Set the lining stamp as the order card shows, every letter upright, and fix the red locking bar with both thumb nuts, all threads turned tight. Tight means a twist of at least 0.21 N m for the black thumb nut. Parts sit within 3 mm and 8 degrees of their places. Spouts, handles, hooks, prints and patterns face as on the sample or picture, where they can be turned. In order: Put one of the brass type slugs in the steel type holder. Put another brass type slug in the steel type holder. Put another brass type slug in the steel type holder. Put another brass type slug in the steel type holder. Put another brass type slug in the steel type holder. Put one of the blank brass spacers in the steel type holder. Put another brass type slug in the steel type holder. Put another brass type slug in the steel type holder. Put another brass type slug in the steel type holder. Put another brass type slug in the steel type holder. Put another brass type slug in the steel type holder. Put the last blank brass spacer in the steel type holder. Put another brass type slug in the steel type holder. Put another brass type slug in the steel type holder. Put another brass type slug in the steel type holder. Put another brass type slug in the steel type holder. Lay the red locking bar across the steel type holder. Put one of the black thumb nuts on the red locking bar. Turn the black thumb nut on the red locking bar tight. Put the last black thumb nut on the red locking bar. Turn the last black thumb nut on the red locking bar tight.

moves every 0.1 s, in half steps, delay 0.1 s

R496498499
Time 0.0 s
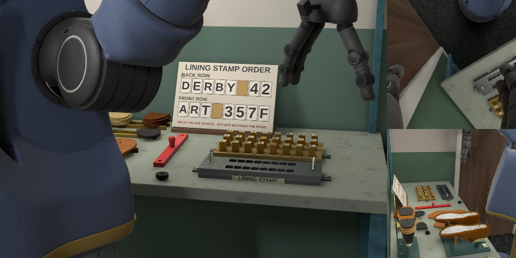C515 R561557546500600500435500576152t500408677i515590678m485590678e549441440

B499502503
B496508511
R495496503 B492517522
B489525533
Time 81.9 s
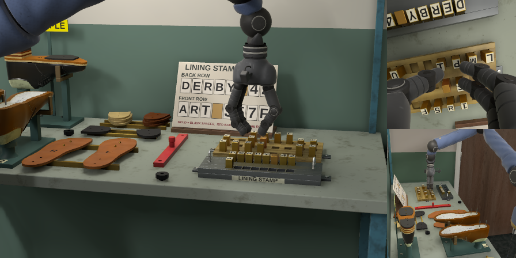C515 R538604649500600499421500562024t500476677i515522678m485523678e511480549

R524498559502598500500e519548553
R524496559502598500500
R521496554500592498500
R518498547500582498500e492500562
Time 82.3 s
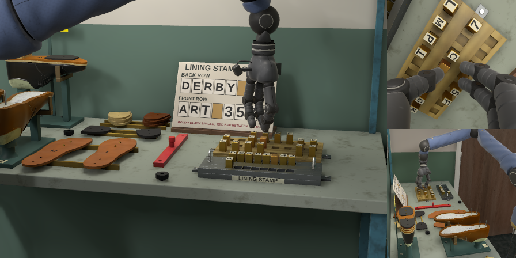C515 R544604662500600499483500599024t500476677i515522678m485523678e514488561

R514500536500562498500e488490553
R507502524502540498500e496506534
R504516509502520500500
R500526500502506500500
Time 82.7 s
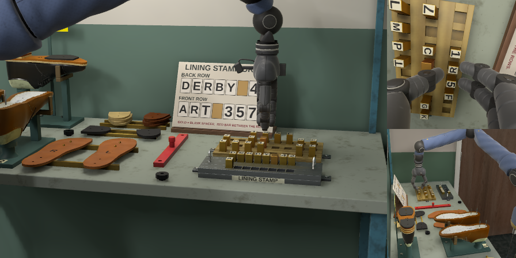C515 R547607668500600499517501599024t500476677i515522678m485523678e513487568

R498526498
R498518500
R496508499
R497500497
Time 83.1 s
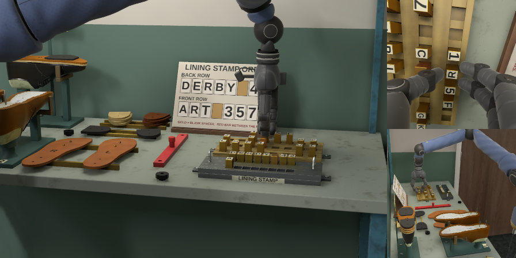C515 R547612669500600500517500598024t500476677i515522678m485523678e514489569

hold
hold
hold
hold
R497498497500494500500t500505500i500496500m500494500
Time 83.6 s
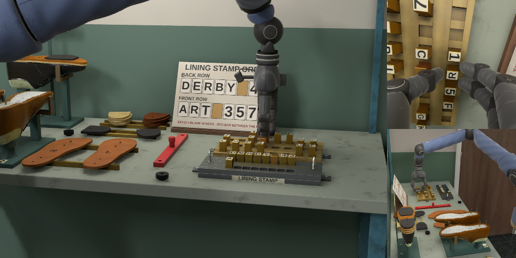C515 R547612668500600500517500598024t500476677i515522678m485523678e514490568

R497498497500488498500
R498498500500486498500t500505500i500496500m500494500
R498498500500488500500t500505500i500495500m500494500
R498498498500492500500t500500499m500499499
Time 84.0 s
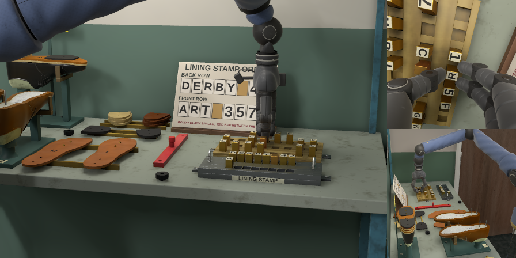C515 R547612668500600500508500600015t500481677i515519678m485518679e513489569

Rt500502499i500499500m500498499
Rt500505498i500499499m500495498
Rt500508498i500498499m500493498
hold
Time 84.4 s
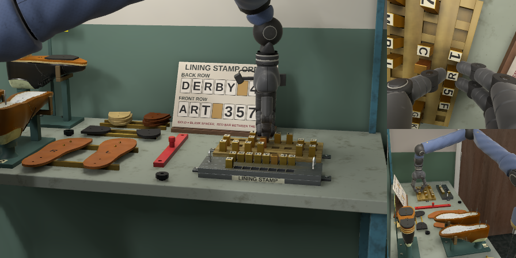C515 R547612668500600500507500600013t500482676i515517678m485517678e513489569

R497496497
R497490497i500498499m500492497
R498482498
R498466500
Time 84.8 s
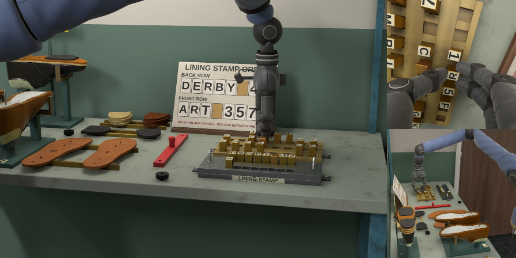C515 R547611668500600500507500600012t500482677i515516677m485518679e513488569

R495452497500496500500
R490450481500472500500
R486458462500446500500
R482474445502422500500
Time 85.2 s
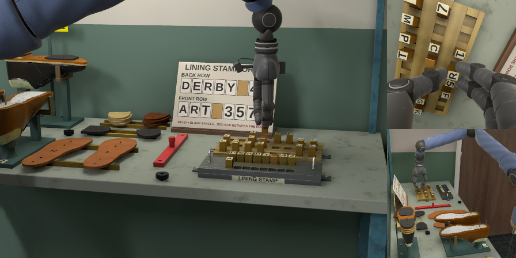C515 R545602664500600500485500599012t500482677i515516677m485518679e511482563

R478490436500406498500e491468449
R476496433500400498500e486462454
R476494433500400498500e481458457
R476496431500398498500e477456458
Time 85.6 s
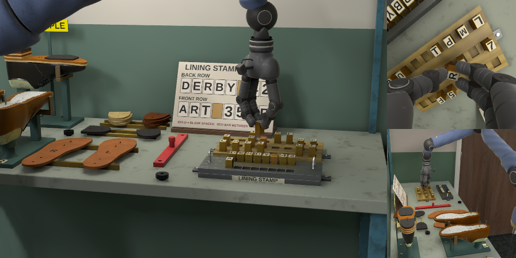C515 R540602650501600502422499563012t500482677i515516677m485518679e508473550

R476494431500398498500
R476494433500400498500
R476496433500400498500
R476496433499400496500
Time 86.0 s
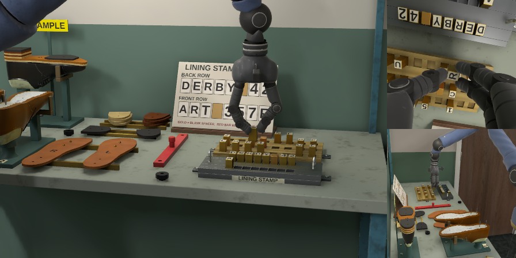C515 R535601636501600503400501490012t500482677i515516677m485518679e500462540

R478496434499402496500e464450478
R478494436500404498500e464452480
R477494437500404498500
R478496436501402496500
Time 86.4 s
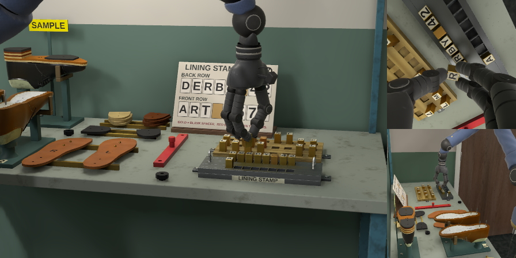C515 R530601622501600504433503425012t500482677i515516677m485518679e491450534

R477496437501406496500
R480496444501416496500i500500501
R485502458499438496500e499506467
R490508471498460498500e515524469
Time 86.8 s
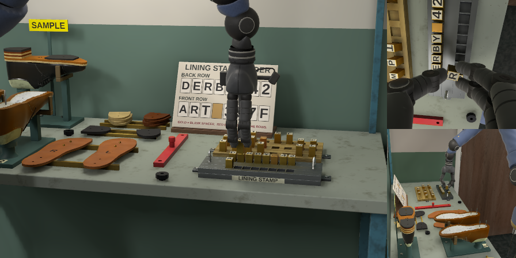C515 R526602610502600505489505401012t500482677i515516678m485518679e485444528

R493520486500480500500
R495524497
R496520501
R496512499
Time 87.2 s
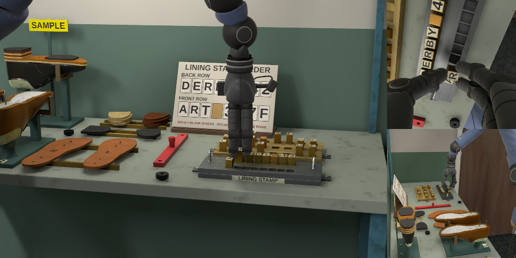C515 R525607609501600505498505400012t500482677i515516678m485518679e488448527

R496506499
R498502498
hold
hold
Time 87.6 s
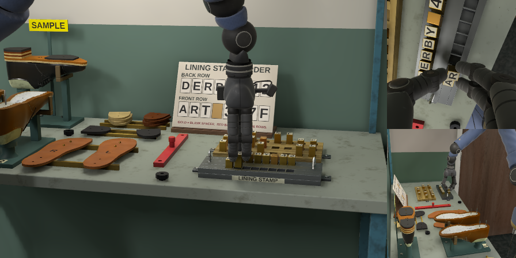C515 R525609609501600505498505400012t500482677i515516678m485518679e489449527

hold
R496496499500502500500
R497498497
R497502497500502500500
R496504499
